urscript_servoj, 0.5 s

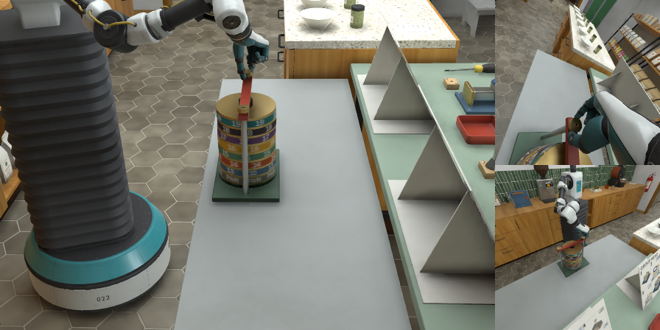R joints 45 47 66 69 -97 -56, 512 -508 269, 0 0 -100, 69 72 -1, 14, tips 15 26 124, 15 67 126, 6 43 74, -10 41 66, -21 39 59. Torso joints 400. Base. Camera 168 -1889 878, 20 82 -54, 97 -25 -2
servoj([0.7779, 0.8177, 1.1452, 1.1977, -1.6916, -0.9816])
rq_move(218)
set_thumb([0.015, 0.026, 0.124])
set_index([0.015, 0.067, 0.126])
set_middle([0.006, 0.043, 0.074])
set_ring([-0.010, 0.041, 0.066])
set_little([-0.021, 0.039, 0.059])
set_torso([0.400])
set_base([0.000, 0.000, 0.0000])

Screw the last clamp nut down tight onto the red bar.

servoj([0.5293, 0.9114, 1.4536, 1.1444, -1.4335, -0.4428])
rq_move(255)
set_thumb([0.018, 0.052, 0.115])
set_index([0.019, 0.040, 0.115])
set_middle([0.006, 0.043, 0.070])
set_ring([-0.010, 0.041, 0.062])
set_little([-0.020, 0.039, 0.056])
